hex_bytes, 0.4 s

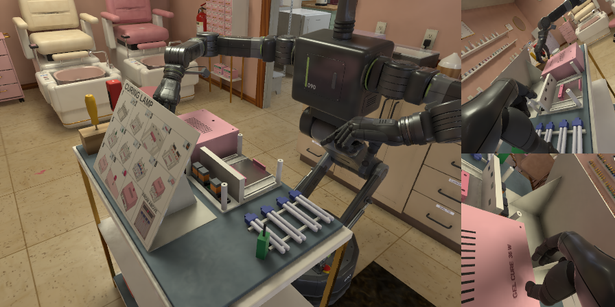R -195 442 898, -20 97 -14, 2 -14 -99, 35, tips 15 22 124, 24 72 125, 6 72 125, -10 41 66, -21 39 60. L 272 373 610, -37 91 20, 80 42 -43, 65, tips 15 9 124, 15 -99 126, 6 -43 74, -10 -40 66, -22 -39 60. Base. Camera 577, 1 53 85, 100 -2 0

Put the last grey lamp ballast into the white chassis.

52B45C8157F379CAB2A3D80080080080080080080080080080080080080080080080B7FA7FD800800800545800800800800800800800800800800800800800800800800800800
